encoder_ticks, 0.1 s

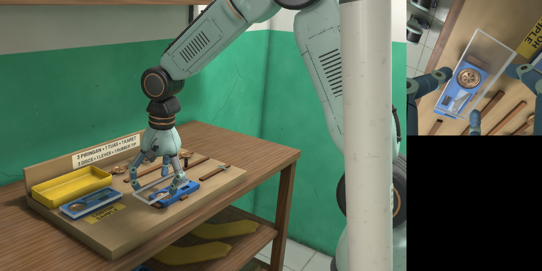R joints -10 11 112 -5 43 13, 423 69 82, 6 -2 -100, 100 1 6, 83, tips 0 -41 147, 46 28 147, -46 28 147. Torso joints 164. Base. Camera -170 662 515, 58 -74 -35, -78 -63 3
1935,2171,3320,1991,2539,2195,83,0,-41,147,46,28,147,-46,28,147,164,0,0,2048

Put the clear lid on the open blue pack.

1990,2164,3337,1997,2518,2138,68,0,-37,146,46,25,147,-46,25,147,164,0,0,2048
